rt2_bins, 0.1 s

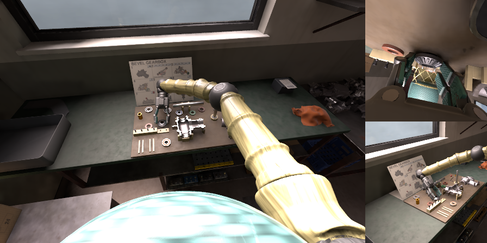R 743 108 45, -82 4 -57, -6 -100 0, 59. Base. Head -2 49. Camera 128 -3 739, 66 -2 -75, -3 -100 0

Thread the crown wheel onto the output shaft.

0 128 128 131 128 128 128 146 128 128 128 128 128
